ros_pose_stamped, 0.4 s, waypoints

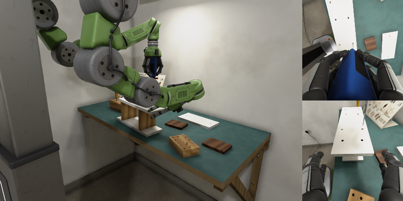R 534 -60 163, 17 78 -60, 98 -22 0, 126, tips 19 -79 144, 18 79 144, -18 79 144, -18 -79 144. L 601 59 344, -2 -1 -100, 93 -36 -1, 17, tips 21 15 144, 18 -18 145, -18 -17 145, -18 17 145. Base. Camera -273 -617 503, 75 59 -28, 62 -79 0
right_pose: {position: {x: 0.5339, y: -0.0604, z: 0.1625}, orientation: {x: -0.698, y: -0.561, z: -0.348, w: 0.278}}
right_gripper: {position: 0.1261}
right_thumb: {thumb_x: 0.0188, thumb_y: -0.0788, thumb_z: 0.1440}
right_index: {index_x: 0.0184, index_y: 0.0786, index_z: 0.1438}
right_middle: {middle_x: -0.0184, middle_y: 0.0786, middle_z: 0.1436}
right_ring: {ring_x: -0.0184, ring_y: -0.0791, ring_z: 0.1442}
left_pose: {position: {x: 0.6013, y: 0.0594, z: 0.3436}, orientation: {x: 0.824, y: 0.567, z: -0.011, w: 0.001}}
left_gripper: {position: 0.0173}
left_thumb: {thumb_x: 0.0213, thumb_y: 0.0149, thumb_z: 0.1442}
left_index: {index_x: 0.0184, index_y: -0.0183, index_z: 0.1452}
left_middle: {middle_x: -0.0184, middle_y: -0.0167, middle_z: 0.1454}
left_ring: {ring_x: -0.0184, ring_y: 0.0170, ring_z: 0.1454}
base: {forward: 0.0000, left: 0.0000, turn_left: 0.000}

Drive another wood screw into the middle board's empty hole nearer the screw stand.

right_pose: {position: {x: 0.5384, y: -0.0392, z: 0.1450}, orientation: {x: -0.700, y: -0.558, z: -0.349, w: 0.277}}
right_gripper: {position: 0.1260}
right_thumb: {thumb_x: 0.0189, thumb_y: -0.0787, thumb_z: 0.1440}
right_index: {index_x: 0.0184, index_y: 0.0790, index_z: 0.1444}
right_middle: {middle_x: -0.0184, middle_y: 0.0782, middle_z: 0.1444}
right_ring: {ring_x: -0.0184, ring_y: -0.0790, ring_z: 0.1443}
left_pose: {position: {x: 0.6011, y: 0.0595, z: 0.3447}, orientation: {x: 0.824, y: 0.567, z: -0.011, w: 0.001}}
left_gripper: {position: 0.0023}
left_thumb: {thumb_x: 0.0189, thumb_y: -0.0169, thumb_z: 0.1252}
left_index: {index_x: 0.0164, index_y: 0.0287, index_z: 0.1132}
left_middle: {middle_x: -0.0204, middle_y: 0.0303, middle_z: 0.1104}
left_ring: {ring_x: -0.0204, ring_y: -0.0300, ring_z: 0.1124}
base: {forward: 0.0000, left: -0.0001, turn_left: 0.000}
